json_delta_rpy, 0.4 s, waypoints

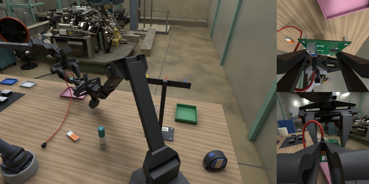R 416 39 128, 32 95 -4, 95 -32 -2, 6. L 436 54 121, -27 -72 -64, 94 -34 -2, 49. Camera -235 -481 566, 81 23 -54, 29 -96 1

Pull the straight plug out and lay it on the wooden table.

{"right": {"position": {"x": 0.4, "y": 2.0, "z": 4.6}, "rotation": {"roll": 0.8, "pitch": -0.2, "yaw": 0.1}, "grip": 0.00}, "left": {"position": {"x": 0.4, "y": 2.2, "z": 0.8}, "rotation": {"roll": 0.5, "pitch": -0.6, "yaw": -0.2}, "grip": 0.59}}
